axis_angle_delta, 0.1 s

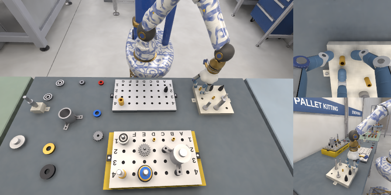R 368 305 899, -1 0 -100, 50 86 0, 38, tips 0 -27 146, 24 14 147, -24 14 146. Base. Camera 820 -50 1525, -53 6 -85, 3 100 5

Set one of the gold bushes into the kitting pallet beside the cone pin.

position: 0.0 0.0 0.0; gripper: 2.9; thumb: 0.0 0.5 0.0; index: -0.4 -0.3 -0.1; middle: 0.3 -0.2 0.0
